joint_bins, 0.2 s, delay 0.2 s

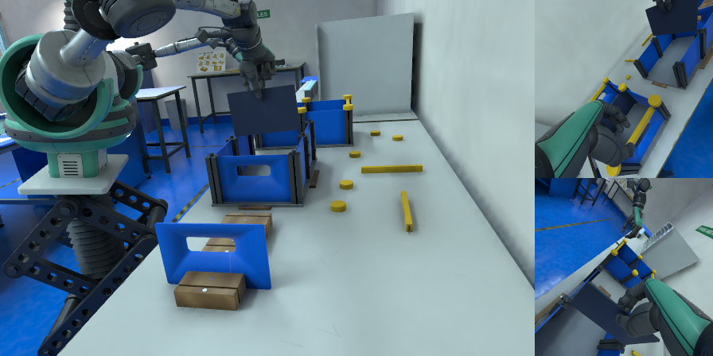R joints 134 41 -112 111 117 -43 -12, 469 -4 1047, 11 3 -99, 30 95 6, 0, tips 15 39 124, 24 54 125, 7 52 125, -10 43 56, -22 42 51. L joints 137 83 -120 88 119 -70 -44, 500 431 1008, 0 -1 -100, -70 71 0, 26, tips 15 -26 124, 23 -67 126, 6 -67 125, -10 -40 66, -21 -39 59. Torso joints 217. Base. Camera 344 -993 1184, 11 93 -35, 98 -16 -10

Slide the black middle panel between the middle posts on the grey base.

127 128 127 129 126 130 129 0 128 128 128 128 128 128 128 128 128 128 128 128 128 128 128 128 128 128 128 128 128 128 69 128 128 128 128 128 128 128 128 128 128 128 128 128 128 128 128 128 128 128
